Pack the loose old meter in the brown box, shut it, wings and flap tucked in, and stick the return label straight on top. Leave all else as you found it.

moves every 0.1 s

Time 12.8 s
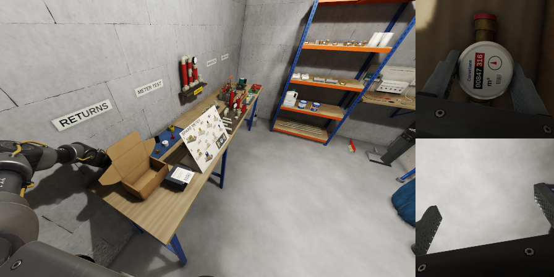C539 R633567310500600500403500525110e633491248 L377672388524591535582500443057e370568314 E514539

L496487498500500500490
L492476494
L486473481
L481477466501501500500
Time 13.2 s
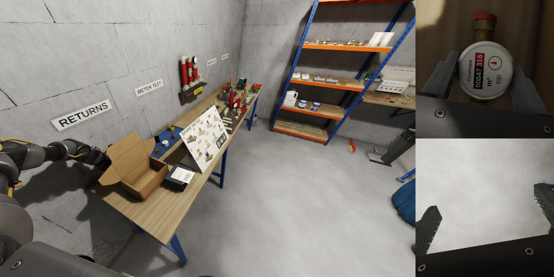C539 R633567310500600500403500525110e633491247 L374665384524591534582500443057e365563308 E514539

L477482455501502500500
L476485450500502499500
L477487448500502499500
L480487448500502500500
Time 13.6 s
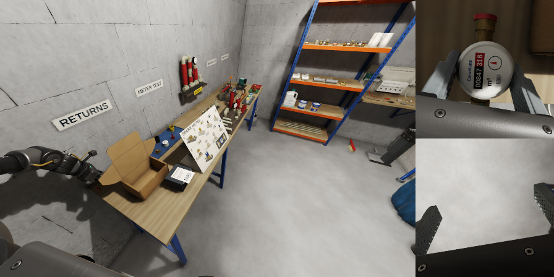C539 R633567310500600500403500525110e634491247 L364658364525591534581500441057e354558288 E514539

L489488449500500500500
L498488449500497500500
L509488450500493499500
L519489451500490499500e493499444
